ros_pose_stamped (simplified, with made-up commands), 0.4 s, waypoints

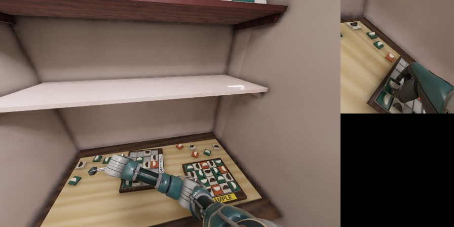R 589 -86 94, 0 1 -100, 92 -38 0, 6, tips 15 31 124, 16 59 125, 7 45 63, -10 42 57, -22 41 52. Base. Camera 127 -57 693, 70 -52 -49, -60 -80 0
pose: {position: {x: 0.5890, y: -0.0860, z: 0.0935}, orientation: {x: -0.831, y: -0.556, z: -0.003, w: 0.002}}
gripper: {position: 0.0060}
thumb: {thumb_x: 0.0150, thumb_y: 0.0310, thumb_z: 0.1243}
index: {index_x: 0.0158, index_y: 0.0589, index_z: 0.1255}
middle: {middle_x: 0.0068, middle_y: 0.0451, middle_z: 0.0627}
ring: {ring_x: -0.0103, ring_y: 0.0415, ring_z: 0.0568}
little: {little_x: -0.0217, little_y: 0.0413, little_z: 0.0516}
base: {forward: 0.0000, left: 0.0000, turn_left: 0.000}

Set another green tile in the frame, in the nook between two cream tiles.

pose: {position: {x: 0.5814, y: -0.1496, z: 0.0756}, orientation: {x: -0.863, y: -0.504, z: 0.000, w: 0.003}}
gripper: {position: 0.0000}
thumb: {thumb_x: 0.0167, thumb_y: 0.0432, thumb_z: 0.1209}
index: {index_x: 0.0177, index_y: 0.0470, index_z: 0.1215}
middle: {middle_x: 0.0067, middle_y: 0.0451, middle_z: 0.0625}
ring: {ring_x: -0.0102, ring_y: 0.0422, ring_z: 0.0560}
little: {little_x: -0.0212, little_y: 0.0411, little_z: 0.0516}
base: {forward: 0.0000, left: -0.0001, turn_left: 0.000}
